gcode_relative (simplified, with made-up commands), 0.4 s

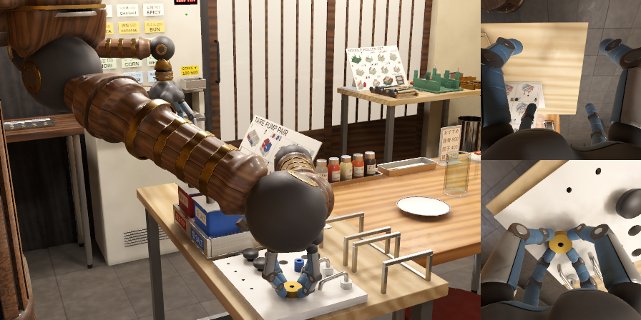R 519 -246 19, 0 0 -100, 97 26 0, 38, tips 0 -29 178, 29 0 178, 0 29 177, -29 0 178. L 498 570 194, 1 -1 -100, -70 71 -1, 176, tips 0 98 179, 97 0 179, 0 -98 179, -98 0 179. Base. Camera -26 -1191 639, 39 87 -29, 91 -42 -2

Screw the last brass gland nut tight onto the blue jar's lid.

T1 G91 G1 X0.1 Y0.3 Z17.9 A0.0 B0.0 C0.3 S23.7
T2 G91 G1 X0.0 Y0.0 Z0.0 A0.0 B0.0 C0.0 S176.1
